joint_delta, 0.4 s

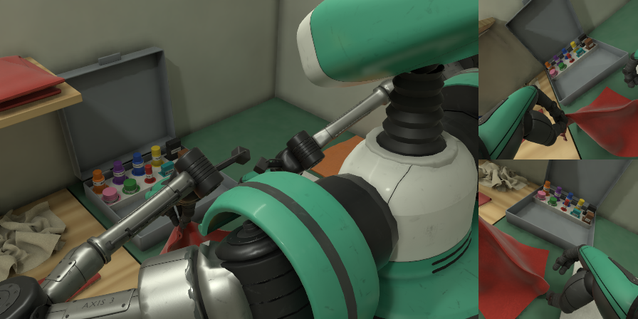R joints 99 53 -122 126 -145 49 -78, 421 -91 73, -9 26 -96, 100 3 -8, 38, tips 15 20 124, 24 73 125, 6 73 125, -10 40 66, -21 39 59. L joints 68 53 -75 136 34 -86 79, 417 94 164, 4 -5 -100, -100 1 -4, 0, tips 15 -39 122, 23 -44 123, 8 -53 124, -10 -43 56, -22 -42 51. Torso joints 259. Base. Camera -194 457 789, 63 -53 -56, -64 -77 0

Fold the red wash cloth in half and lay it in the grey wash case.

R444455497459435488558499t500500499i500500500m500499500r500500500l500500500 L499500499499499501500501t504473487i495512493m496515492r499500500l500500500 B500500500
